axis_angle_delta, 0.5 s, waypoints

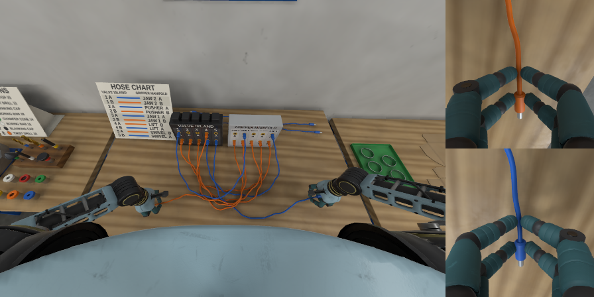R 266 -409 903, 0 -1 -100, 99 14 0, 2, tips 19 -10 130, 19 9 130, -19 13 131, -19 -11 131. L 233 290 907, -1 1 -100, -98 -21 0, 3, tips 19 8 130, 19 -11 130, -19 -12 131, -19 13 131. Base. Head 0 60. Camera 118 0 1575, 51 0 -86, 0 -100 0

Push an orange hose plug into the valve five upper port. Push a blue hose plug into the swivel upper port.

right position: 7.1 5.5 5.1; rotation: 0.00 0.01 1.00 14.5; gripper: 0.0; thumb: 0.0 1.9 -1.0; index: 0.0 -2.7 -1.6; middle: 0.0 -3.1 -1.8; ring: 0.0 3.0 -1.8
left position: 9.9 -6.0 5.1; rotation: 0.01 -0.01 -1.00 18.9; gripper: 0.0; thumb: 0.0 -1.3 -0.6; index: 0.0 1.8 -0.9; middle: 0.0 2.1 -1.0; ring: 0.0 -2.3 -1.1
base: 0.0 0.0 0.0
